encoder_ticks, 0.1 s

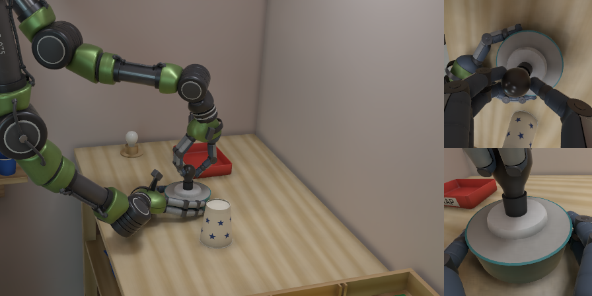R joints -1 0 50 106 -57 -33, 545 -86 25, 94 27 -22, 27 -96 0, 112, tips 0 -64 145, 12 65 147, -12 65 147. L joints -32 32 54 -11 -66 -149, 561 -84 101, -30 2 -95, 95 -6 -30, 27, tips 0 21 145, 12 -22 146, -12 -23 146. Torso joints 738. Base. Camera -68 -1469 835, 42 81 -40, 90 -44 6
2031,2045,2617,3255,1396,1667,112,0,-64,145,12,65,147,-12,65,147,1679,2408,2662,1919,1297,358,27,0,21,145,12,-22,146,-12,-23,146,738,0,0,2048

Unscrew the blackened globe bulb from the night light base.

2034,2047,2614,3254,1393,1667,97,0,-27,145,12,36,149,-12,38,149,1678,2402,2672,1826,1212,674,12,0,-4,133,12,-1,138,-12,-2,139,738,0,0,2048
